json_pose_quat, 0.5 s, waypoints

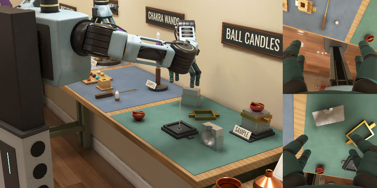R 544 -209 122, -2 -1 -100, 2 -100 1, 88, tips 19 -52 131, 19 52 131, -19 52 131, -19 -52 131. L 386 110 295, 0 0 -100, 0 -100 0, 112, tips 19 66 131, 19 -66 131, -19 -66 131, -19 66 131. Camera -776 -1222 643, 68 65 -33, 69 -73 -1
{"right": {"position": [0.544, -0.209, 0.122], "rotation": [0.003, 1.000, 0.009, -0.010], "gripper": 0.088, "thumb": [0.019, -0.052, 0.131], "index": [0.019, 0.052, 0.131], "middle": [-0.019, 0.052, 0.131], "ring": [-0.019, -0.052, 0.131]}, "left": {"position": [0.386, 0.110, 0.295], "rotation": [0.001, -1.000, 0.000, 0.001], "gripper": 0.112, "thumb": [0.019, 0.066, 0.131], "index": [0.019, -0.066, 0.131], "middle": [-0.019, -0.066, 0.131], "ring": [-0.019, 0.066, 0.131]}}

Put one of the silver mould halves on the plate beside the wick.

{"right": {"position": [0.576, -0.212, 0.106], "rotation": [0.001, 0.994, 0.106, 0.000]}, "left": {"position": [0.385, 0.110, 0.295], "rotation": [0.001, -1.000, 0.000, 0.000]}}
